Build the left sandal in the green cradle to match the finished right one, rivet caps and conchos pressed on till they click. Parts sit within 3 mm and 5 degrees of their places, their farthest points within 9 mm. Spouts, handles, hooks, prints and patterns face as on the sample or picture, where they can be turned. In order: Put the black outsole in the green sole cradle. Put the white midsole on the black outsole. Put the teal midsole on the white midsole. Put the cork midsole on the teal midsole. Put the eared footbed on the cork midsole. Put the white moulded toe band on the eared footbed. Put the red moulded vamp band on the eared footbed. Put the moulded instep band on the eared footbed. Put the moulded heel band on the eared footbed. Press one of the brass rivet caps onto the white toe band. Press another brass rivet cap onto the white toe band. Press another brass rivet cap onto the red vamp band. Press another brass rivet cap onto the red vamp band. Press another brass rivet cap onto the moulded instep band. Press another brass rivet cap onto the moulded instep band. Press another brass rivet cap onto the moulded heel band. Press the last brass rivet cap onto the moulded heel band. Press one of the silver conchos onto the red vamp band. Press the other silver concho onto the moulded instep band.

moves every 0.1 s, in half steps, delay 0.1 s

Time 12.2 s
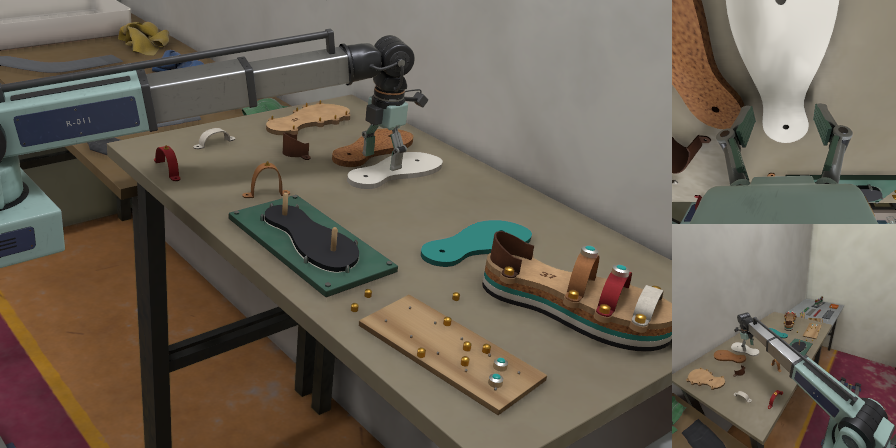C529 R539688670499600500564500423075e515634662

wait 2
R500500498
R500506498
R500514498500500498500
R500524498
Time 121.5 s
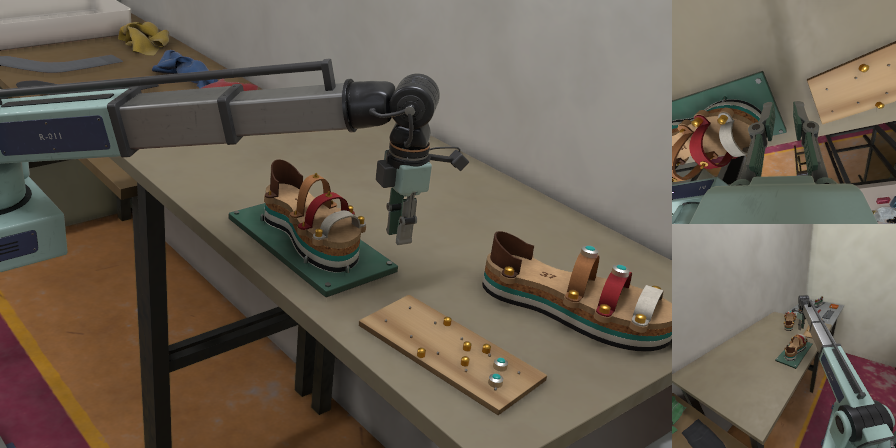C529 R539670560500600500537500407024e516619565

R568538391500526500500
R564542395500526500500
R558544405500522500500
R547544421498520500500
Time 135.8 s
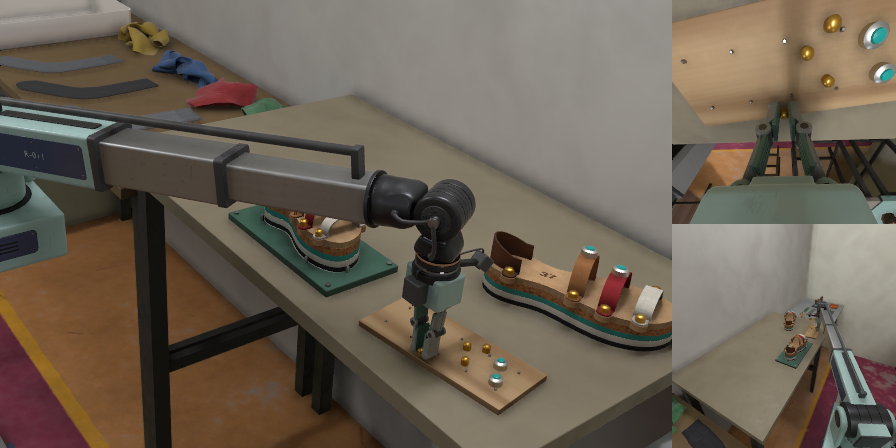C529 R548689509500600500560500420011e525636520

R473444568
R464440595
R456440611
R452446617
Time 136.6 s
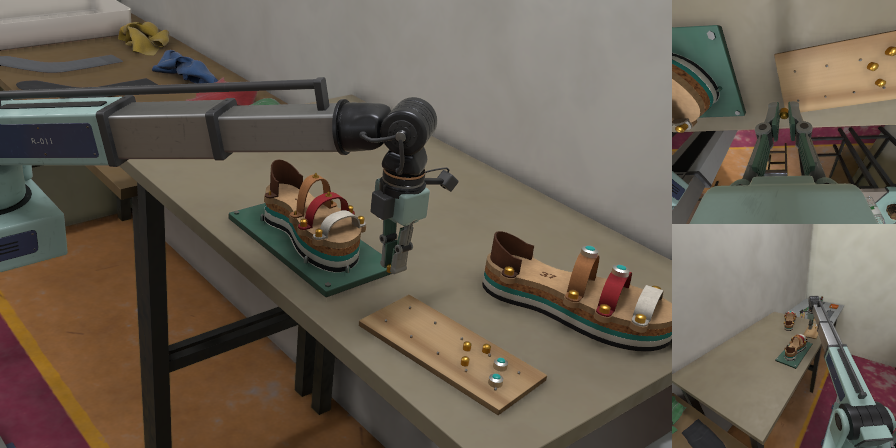C529 R535671541500600500560500420011e513621547

R450458623
R450462623
R452464625
R450468627
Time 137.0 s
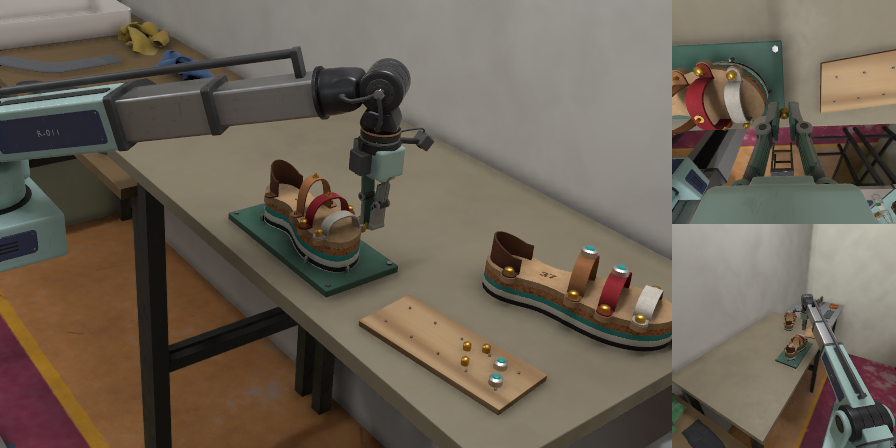C529 R527664563500600500560500420011e504614566

R450476627
R448490627
R450506623
R458534603
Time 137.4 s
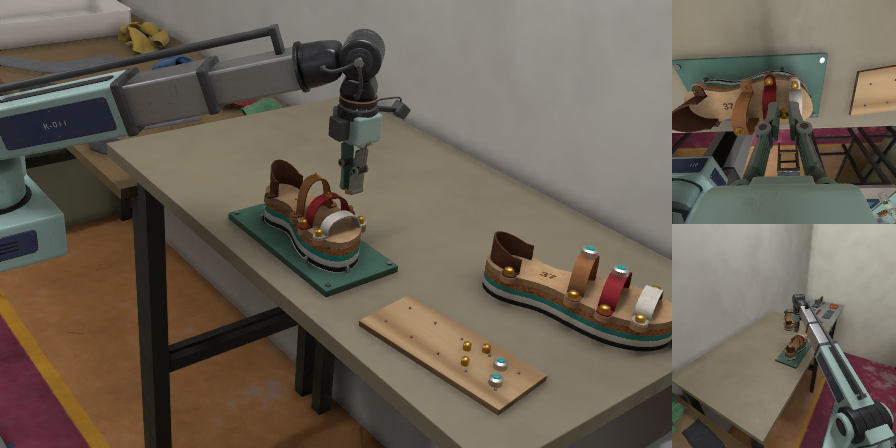C529 R518660584500600500560500420011e495611585

R469554577
R483558542
R492546520
R498526506
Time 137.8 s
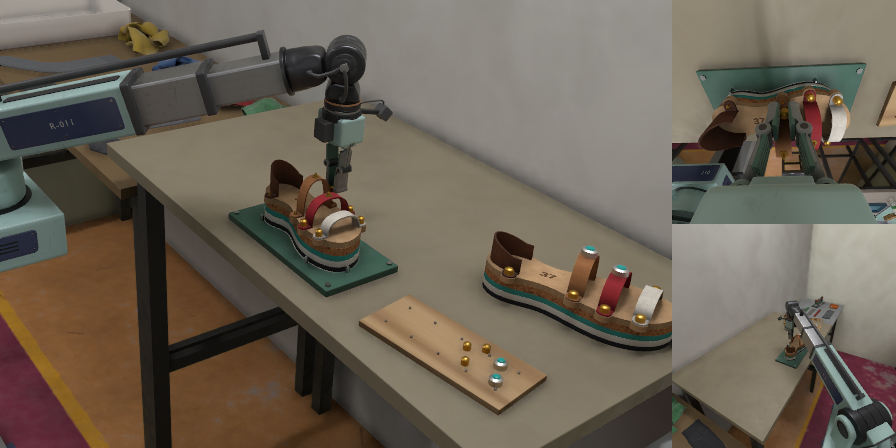C529 R513668597500600500560500420011e489618598

hold
hold
hold
R500504500498498500500
R500508498
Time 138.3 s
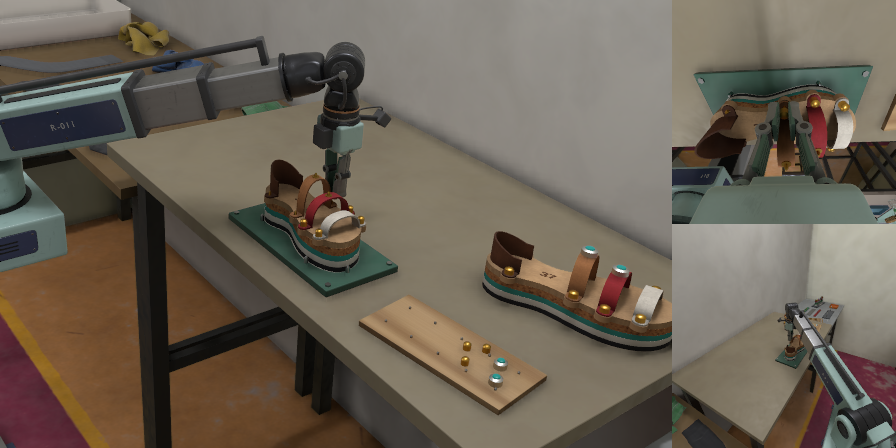C529 R513671597500600500560500420011e488620599

R500512500
R500514498
R500514500
R500514498
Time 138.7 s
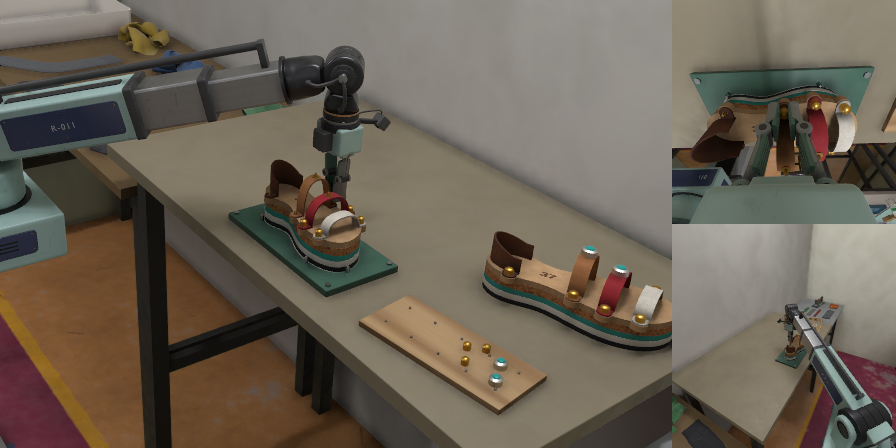C529 R513673597500600499561500420011e488622599

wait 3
R500502500
R500500500
hold
R500500500500500500510
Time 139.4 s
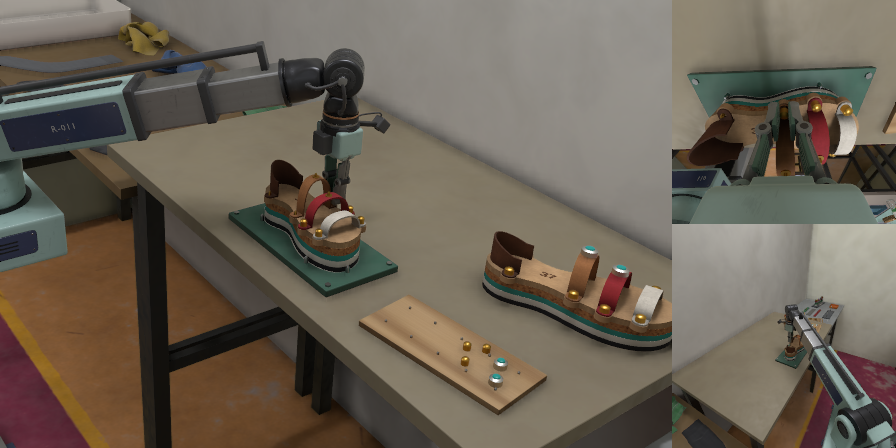C529 R513673597500600499561500420011e488623599

R500500500500500500509
hold
hold
hold
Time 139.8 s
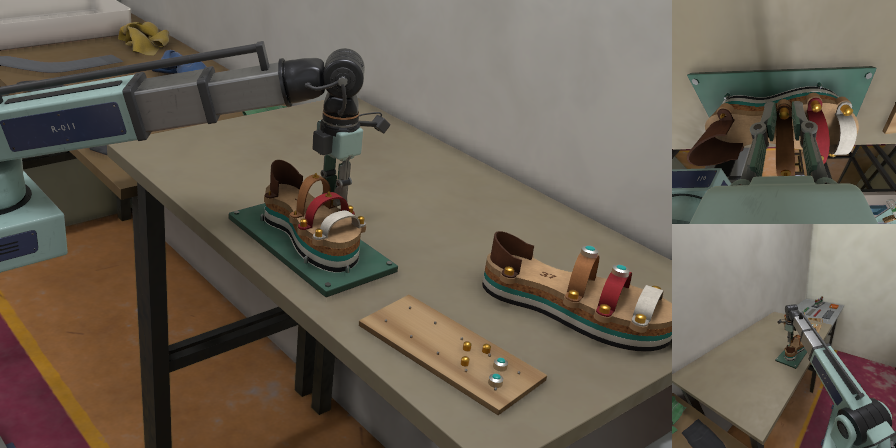C529 R513673597500600499561500420021e488623599

R500492500
R500486500
R500480500
R500480500
hold
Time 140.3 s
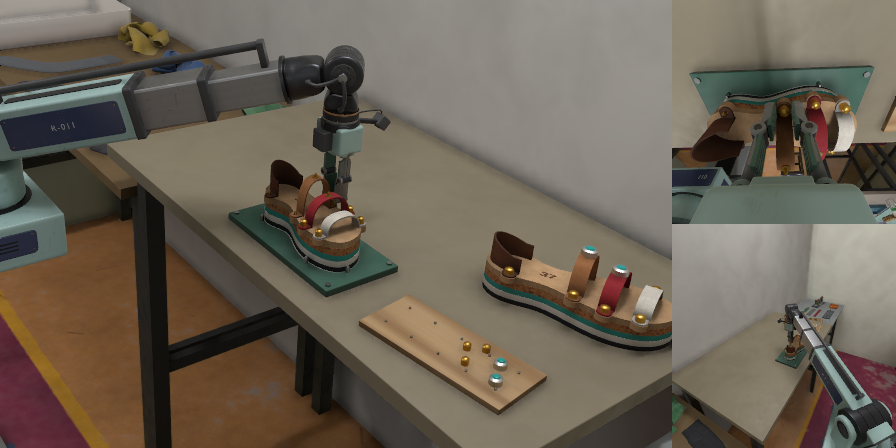C529 R513672597500600499561500420021e488621599

hold
hold
R500500500500500500479
hold
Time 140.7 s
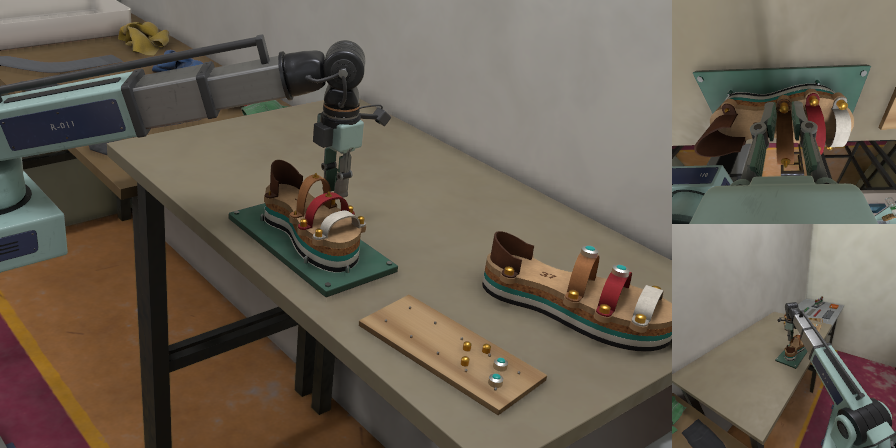C529 R513670597500600499561500420021e488620599

hold
hold
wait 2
R500506500
R500512500
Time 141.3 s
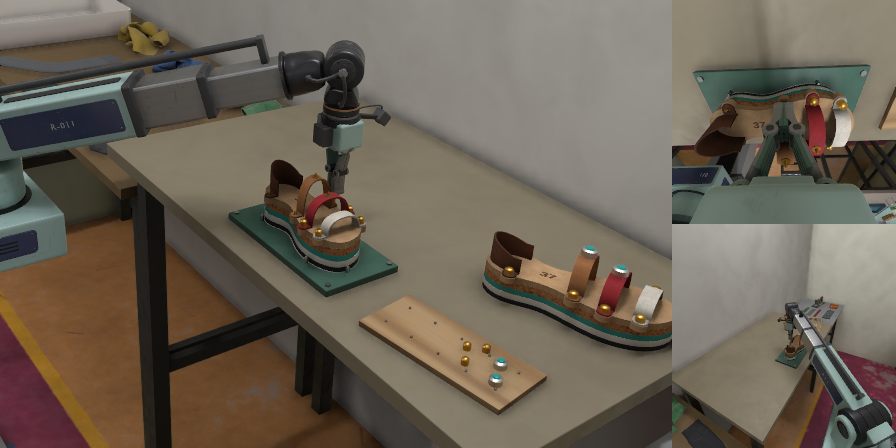C529 R513670597500600499561499420000e488620599

R500518500
R500520500
R500520500
R500528500
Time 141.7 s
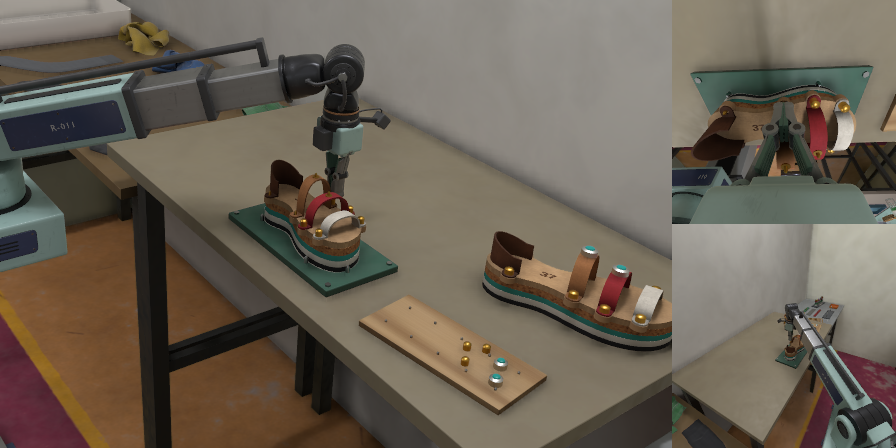C529 R513672597500600499561499420000e488621599

R500532500
R500538500
R500538500502500502500
hold
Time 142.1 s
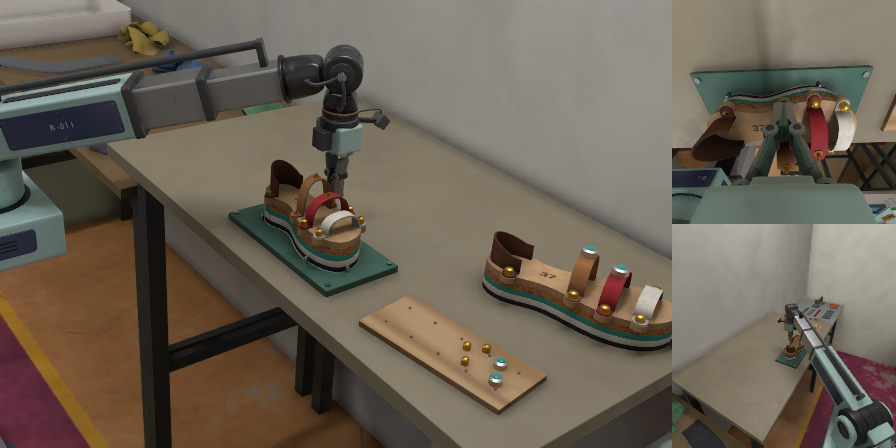C529 R513672597500600499561499420000e489622599

hold
hold
R500524498
R500508498
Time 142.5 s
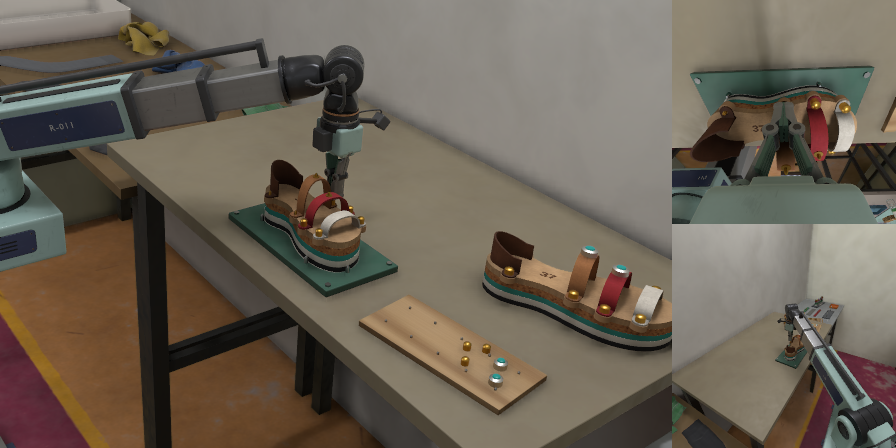C529 R513672597500600500561500420000e489622599

R500486500
R500462498
R504438492
R512426480500498500500
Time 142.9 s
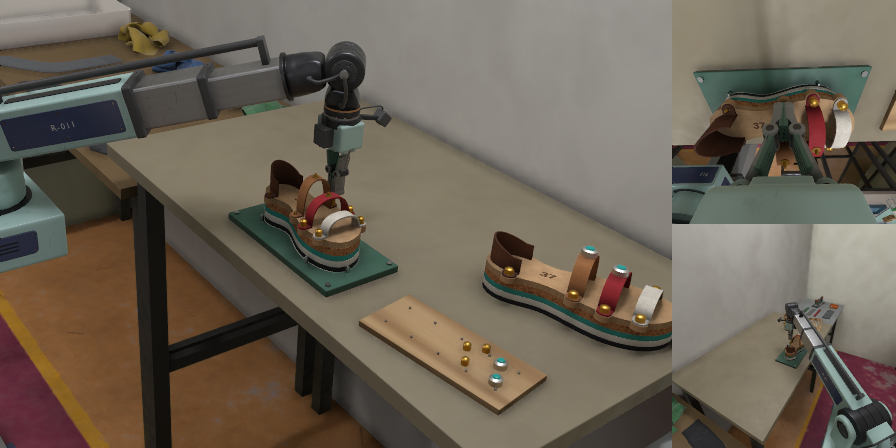C529 R513669597500600500561500420000e489620598

R533442449500496500500
R551462419500494500524
R562486397500494500500
R568502389500494500500
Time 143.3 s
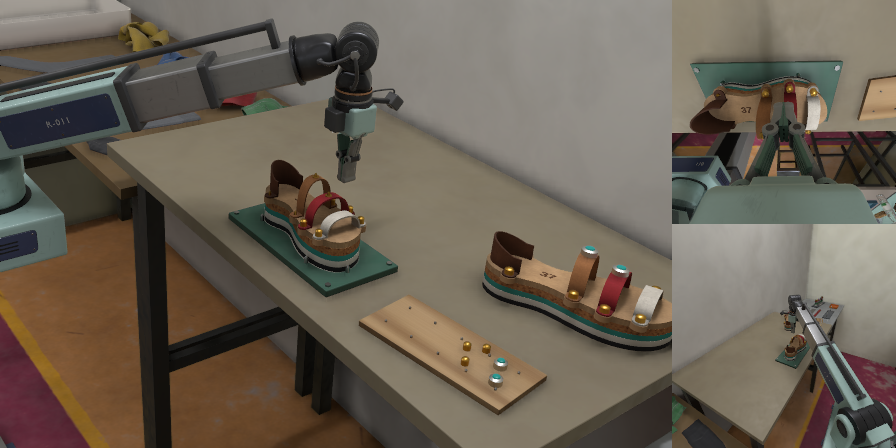C529 R518659588500600500562500422000e493611592

R570516389500494500500
R570524389498494500500
R568528389498494500500
R566528389498494500500
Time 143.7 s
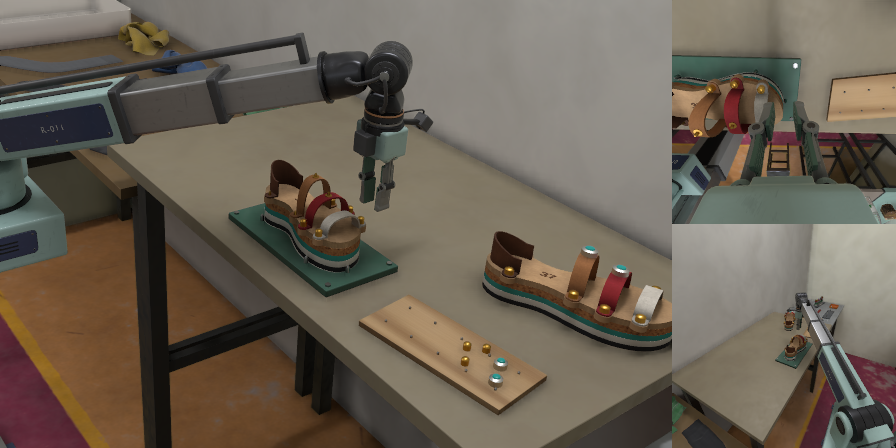C529 R530662569499600500565501424024e505611576

R566532389500494500500
R566532389500494500500
R568534391500494498500
R568536391500494498500
